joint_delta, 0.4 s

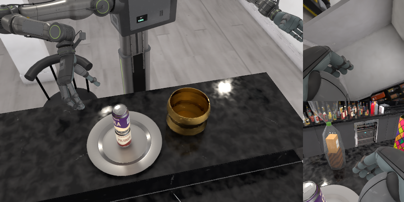R joints 12 97 124 -118 64 -72, 585 -506 1382, 45 39 -80, 65 -76 0, 108, tips 18 -7 148, 25 118 149, 4 118 149, -15 119 144, -33 116 125. L joints 4 74 112 19 -19 155, 669 516 1395, 72 -69 8, -69 -71 14, 114, tips 18 13 147, 25 -124 148, 5 -124 149, -15 -125 145, -33 -123 122. Torso joints 932. Camera 1262 -595 2085, -57 31 -76, 47 88 0

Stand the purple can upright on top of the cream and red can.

done
